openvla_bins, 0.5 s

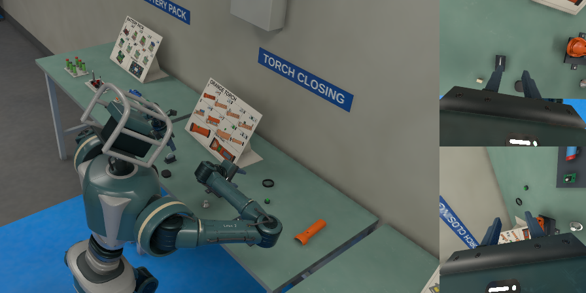R 72 123 1775, 58 17 80, -51 84 19, 50. L -223 -4 2123, 28 70 66, 53 46 -71, 40. Base. Camera 1339, 5 -82 -58

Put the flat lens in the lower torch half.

120 133 140 108 124 113 117 125 135 146 137 110 123 94 128 128 128
